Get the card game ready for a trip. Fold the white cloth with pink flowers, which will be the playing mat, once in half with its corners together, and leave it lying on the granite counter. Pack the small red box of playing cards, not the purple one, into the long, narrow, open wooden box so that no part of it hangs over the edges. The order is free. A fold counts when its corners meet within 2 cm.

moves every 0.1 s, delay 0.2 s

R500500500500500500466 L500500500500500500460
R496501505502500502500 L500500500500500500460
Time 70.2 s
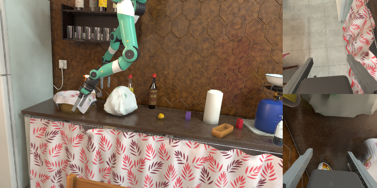C514 R420609697499600501450500413080e445498670 L405608542453588509518500598080e485521528

R489504512506500506500 L500500500500500500460
R484504518510500509500e518527479 L500500500500500500462
R483501520512500510500e525534471
R483498517512499511500e525531471 L499499499
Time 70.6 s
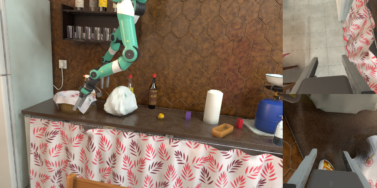C514 R418610700495600505450502414053e446500669 L405608542453588509518500598049e485521528

R482499505511494513500e524526472 L495496497499499504500
R481501492511486515500e526525467 L489492494498498509500
R479498477515477518500 L483485491497498514500
R478490468520471520500 L478479491497498518500
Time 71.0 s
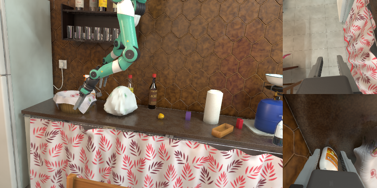C514 R411610704479596518453506412046e455511660 L404607542450586508517501598032e485521528

R481478460526469520500 L475474492498499521500
R485468456529469519500 L476472494499500521500
R489463453531468515500 L477472494500500520500
R491462452532468511500 L477472494501500519500
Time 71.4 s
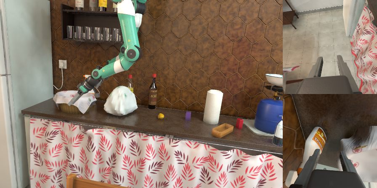C514 R404605692449581528483522404046e470521642 L396600538432573503514509599032e487520527

R491463452534468507500 L478472495501500518500
R491465452535469504500 L479473495502500516500
R491468454536470502500 L480474495502500515500
R491471456537471501500 L480475495502500514500
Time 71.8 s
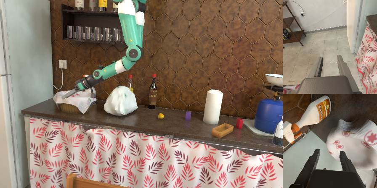C514 R402592674427561532514559420046e488523626 L388590536417556503512512599032e489519528

R491474458537472500500 L481477495502501512500
R491476459537473499500 L483478495502502510500
R490477459538473499500e517497508 L483479495502503509500e494503510
R489477458538474499500e515499511 L482478496503504509500e494505510
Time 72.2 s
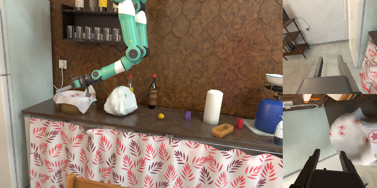C514 R399582659416546528535587464046e499521623 L381581534409541505510511599032e488520531

R489478457539475499500e514505514 L482479496503505508500e493509509
R489476457540477500500e509500518 L482477496503506507500e489504508
R490478455542479500500 L481478495503506506500
R490477454542480501500 L481478495502507506500
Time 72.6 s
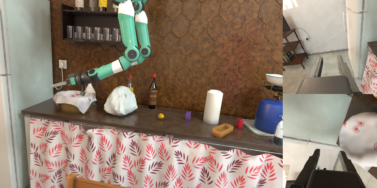C514 R396573644408533518537591521046e504520626 L375573533405530510514510599032e484521534

R490476454541482503500 L481477496502508505500
R489474453539483504500 L480477496502510504500
R489473452536486504500 L479476496501512502500
R488472451533490503500 L478475497500513500500
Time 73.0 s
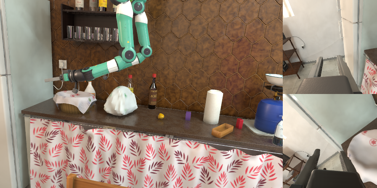C514 R393565628403522510523567571046e505520634 L368564531405523520522508597032e479522536

R487471450529494502500 L478475497499515498500
R486472449525497500500 L478475496498516495500
R486473449520500497500 L478476495496516493500
R487475450515503493500 L479477495494516490500
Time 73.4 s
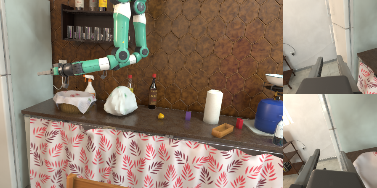C514 R389554610401515507511534593046e497521638 L360555529410523536539508592032e469523533

R488477450511506487500 L479478494493515487500
R488480449507506482500 L479479493491513485500
R489483447504505476500 L479479492490511483500
R491484446501502471500 L479479491488508481500
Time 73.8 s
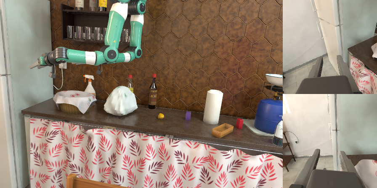C514 R385545591404523515518514597046e485523630 L352547527423538551557507582032e455522525

R494483444500497467500 L480479490487504479500
R497482445499493466500 L481479490487501479500
R499482453499490470500 L485480491489498482500
R501483464498489477500 L489483492491497487500
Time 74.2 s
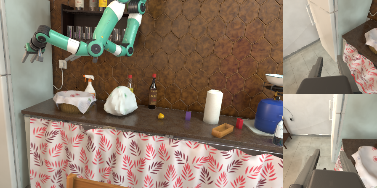C514 R383539571418555517523504597046e470519610 L344539523440562550566503575032e437516517

R502489480499492486500 L495490496495497492500
R501495492 L498496498
hold
L500500500
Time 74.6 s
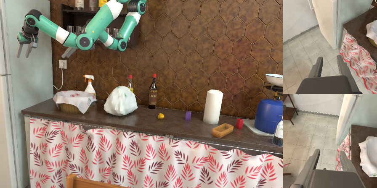C514 R383534559434575508512500599046e459511597 L341533521449575542563500577032e424509515

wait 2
B500501495
B499502485
B498504474
B497506464
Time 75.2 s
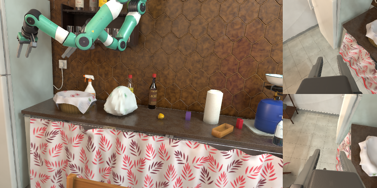C514 R383534560435575508513500599046e458511596 L340533522450575542564500577032e423508515

B496507455
B495508446
B495510438
B495511432
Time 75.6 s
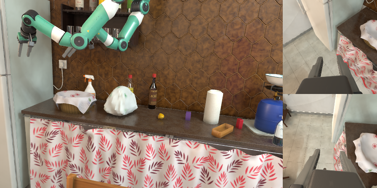C514 R382534568436575516524500597046e461511595 L335533535455576548573500569032e418508518

B495511427
B494512423
B494513421
B494513420
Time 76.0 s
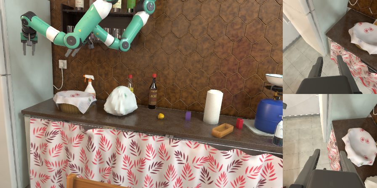C514 R383534582441575529544500590046e465511593 L330534560466576556585500552032e408508526

B494512421
L500500500 B494512423
B494512426
B495511431
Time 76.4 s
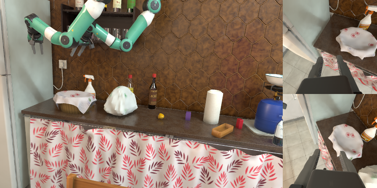C514 R387534598449575542564500577046e470511589 L331534589480576562595500530032e398508537

B495509438
B496508446
B496507454
B497506463
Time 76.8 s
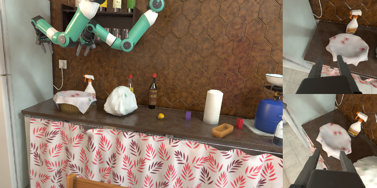C514 R394534610459575551578500563046e473511585 L336534613493576565599500511032e392508549

B498504473
B499503484
B499501494
hold
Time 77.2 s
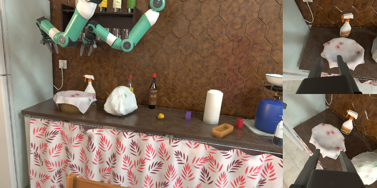C514 R398534616464575555584500554046e474511582 L341533625500576566600500500032e389508556

hold
hold
hold
hold
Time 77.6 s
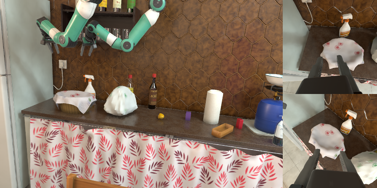C514 R398534616465575556584500554046e474511582 L341533625500575566600500500032e389508557

R500502500 L500502500
R500505500e500505500 L500505500e500505500
R500509500e500510500 L500509500e500510500
R500513500e500514500 L500513500e500514500
R500516500e500517500 L500516500e500517500
R500521500e500521500 L500520500e500521500
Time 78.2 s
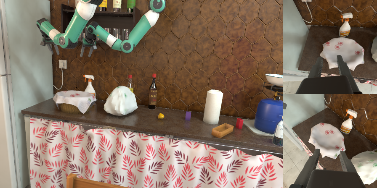C514 R398536616465575556584500554046e474512582 L341536625500575566600500500032e389510557

R500525500e500524500 L500524500e500524500
R500527500e501525500 L500528500e501525500
R500529500e502525500 L500529500e501525499
R500528500e502525500 L500528500e501525499
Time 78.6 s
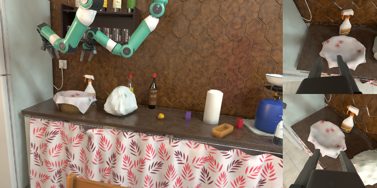C514 R398544616465575556584500554046e475520582 L341544625500575566600500500032e389517557

R500525500e500525500 L500525500e500525500
R500524500e500525500 L500525500e500525500
R500524500e500525500 L500525500e500525500
R500525500e500525500 L500525500e500525500
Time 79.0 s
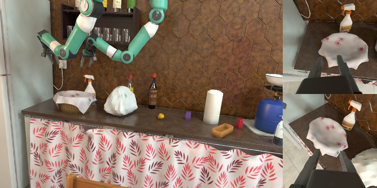C514 R398554616465575556584500554046e475529582 L341554625500575566600500500032e390527556

R500525500e500525500 L500525500e500525500
R500525500e500525500 L500525500e500525500
R500524500e500524500 L500524500e500525500
R500525500e500524500 L500525500e500524500
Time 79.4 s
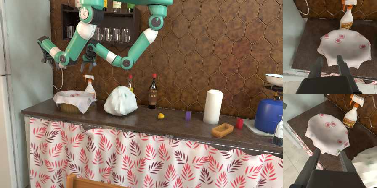C514 R398563616465575556584500554046e475538582 L341563625500575566600500500032e390536556

R500524500e500524500 L500524500e500524500
R500524500e500524500 L500524500e500524500
R500523500e499524500 L500523500e500524500
R500524500e500524500 L500524500e500524500
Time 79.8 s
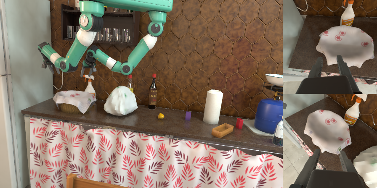C514 R398573616465575556584500554046e475547582 L341573625500575566600500500032e390545556

R500524500e500524500 L500524500e500524500
R500524500e500524500 L500524500e500524500
R500524500e500524500 L500524500e500524500
R500523500e499524500 L500523500e500524500
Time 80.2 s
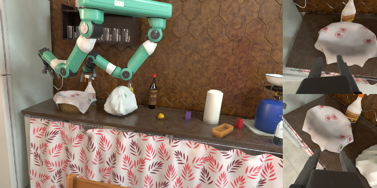C514 R398581616465575556584500554046e475556582 L341581625500575566600500500032e390554556

R500524500e500524500 L500524500e500524500
R500524500e500524500 L500524500e500524500
R500524500e500524500 L500524500e500524500
R500525500e500524500 L500525500e500524500
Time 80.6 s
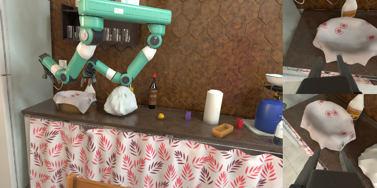C514 R398590616465575556584500554046e475565582 L341590625500575566600500500032e390563556

R500524500e500524500 L500524500e500524500
R500524500e500524500 L500524500e500524500
R500523500e499524500 L500523500e500524500
R500523500e499524500 L500523500e500524500
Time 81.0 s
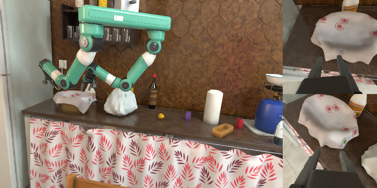C514 R398599616465575556584500554046e475574582 L341599625500575566600500500032e390572556

R500523500e499524500 L500523500e500524500
R500524500e500524500 L500524500e500524500
R500524500e500524500 L500524500e500524500
R500524500e500524500 L500524500e500524500
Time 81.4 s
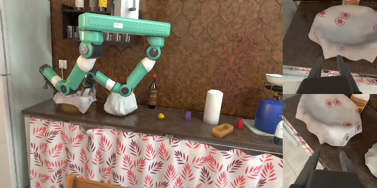C514 R398608616465575556584500554046e475583582 L341608625500575566600500500032e390580556

R500524500e500524500 L500524500e500524500
R500524500e500524500 L500524500e500524500
R500524500e500524500 L500524500e500524500
R500524500e500524500 L500524500e500524500
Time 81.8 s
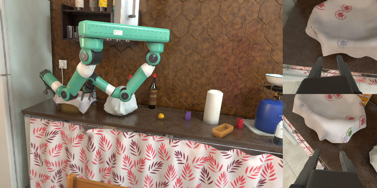C514 R398617616465575556584500554046e475592582 L341617625500575566600500500032e390589556

R500522500e499524500 L500522500e500524500
R500520500e498523500 L500520500e499523501
R500516500e498520500 L500516500e498521501
R500512500e498515500 L500512500e499515501
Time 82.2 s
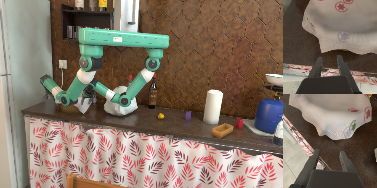C514 R398625616465575556584500554046e475600582 L342625625500575566600500500032e390598556

R500508500e499509500 L500508500e499509500
hold
hold
hold
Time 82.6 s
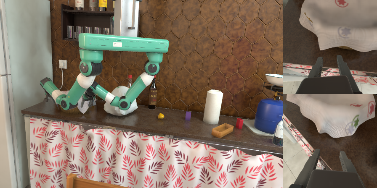C514 R398629616465575556584500554046e474607582 L342629625500575566600500500032e389604557

R498507505503501501500 L498506505503500500500
R497513511507503503500 L497513510506500499500
R494522518511504505500 L494522517511500499500
R492527523514505507500 L492527522514499499500
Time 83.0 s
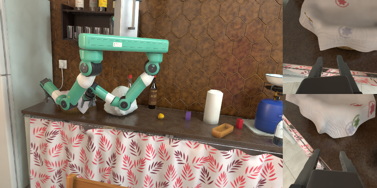C514 R398631617465574557585499553046e475607582 L341631626500574567600500500032e389605557

R491531526515503508500 L491530525515498499500
R491531526515502508500 L490531526514496500500
R490530526513500507500 L490530526512495500500
R489527526511499507500 L491527526511495501500
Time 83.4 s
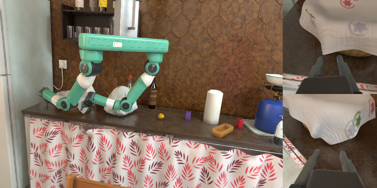C514 R395641626462560571588498548046e477609582 L338640634500562578600499501032e390605556

R488521525509498506500 L493521526509496501500
R488514523508498506500 L495515525508497501500
R490509519506499504500 L497510522506498501500
R492506515504499503500 L498506516504498501500
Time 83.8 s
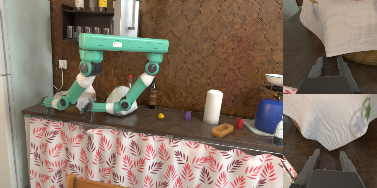C514 R390650635457546578587499549046e476608583 L335650643496551586600499506032e388603559

R495503508 L499504509
hold
hold
hold
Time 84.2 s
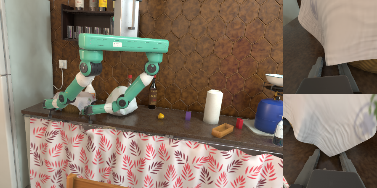C514 R388652640455541579587500549046e472605585 L334652649493547588600500508032e384598563

hold
R500500500500500500460 L500500500500500500468
R500500500500500500460
R500500500500500500460
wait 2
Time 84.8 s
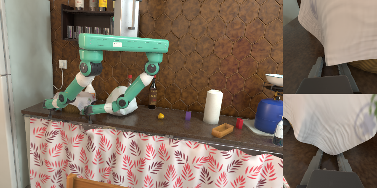C514 R387652640455541579587500550026e472605585 L334652649493547588600500508025e384598563

hold
hold
hold
hold
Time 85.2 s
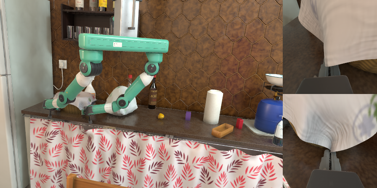C514 R387652640455541579587500550002e472605585 L334652649493547588600500508002e384597563

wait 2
R504494494501501500500 L501494494501501499500
R508487487502501500500 L502486485503502498500
R513477478503502500500 L503476474504503498500
R515469472504502500500 L504468468504503498500
R515460473504502501500 L503460469503503499500
